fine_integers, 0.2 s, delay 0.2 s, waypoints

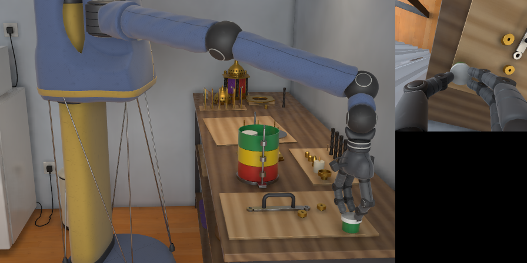R 952 -710 71, 0 1 -100, -47 88 1, 29, tips 0 -27 176, 15 23 176, -15 24 177. Base. Camera 753 -2024 677, -17 94 -29, 98 18 0
95175,-70995,7053,-7645,30403,181,2851,0,-2721,17600,1517,2341,17635,-1517,2419,17662,0,0,0

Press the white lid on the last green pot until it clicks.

95044,-71125,4960,-7886,30434,78,3274,0,-2720,17711,1517,2776,17865,-1517,2654,17891,14,-9,-3
